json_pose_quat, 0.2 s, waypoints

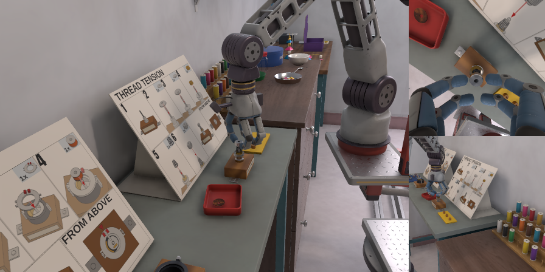R 730 316 74, 0 0 -100, 48 -88 0, 27, tips 18 -21 130, 18 22 130, -18 14 128, -18 -13 128. Base. Camera 729 1150 484, 12 -90 -41, -99 -10 -7
{"arm": {"position": [0.730, 0.316, 0.074], "rotation": [0.001, 0.970, 0.245, -0.003], "gripper": 0.027, "thumb": [0.018, -0.021, 0.130], "index": [0.018, 0.022, 0.130], "middle": [-0.018, 0.014, 0.128], "ring": [-0.018, -0.013, 0.128]}, "base": [0.000, 0.000, 0.000]}

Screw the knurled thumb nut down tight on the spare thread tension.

{"arm": {"position": [0.736, 0.310, 0.074], "rotation": [0.001, 0.881, 0.472, -0.002], "gripper": 0.024, "thumb": [0.018, -0.019, 0.131], "index": [0.018, 0.020, 0.130], "middle": [-0.018, 0.019, 0.130], "ring": [-0.018, -0.018, 0.130]}}
